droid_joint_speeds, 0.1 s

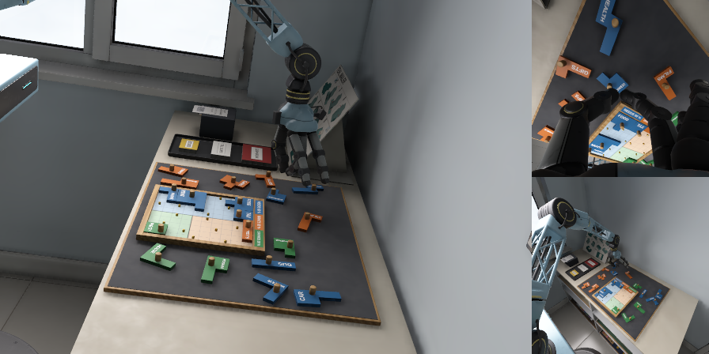R joints -40 58 -29 80 28 49 62, 798 292 107, 3 -6 -100, 54 -84 7, 1, tips 0 -15 175, 30 116 164, 0 10 178, -30 117 163. Torso joints 579. Base. Camera 622 -1199 706, 8 92 -39, 99 -2 15

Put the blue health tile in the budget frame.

[-0.05, 0.09, -0.02, -0.29, -0.03, 0.19, 0.17, 0.87, 0.000, 0.000, 0.000, 0.000, 0.000, 0.000, 0.000, 0.000, 0.000, 0.000, 0.018, -0.009, 0.000, 0.000, 0.000, 0.00]
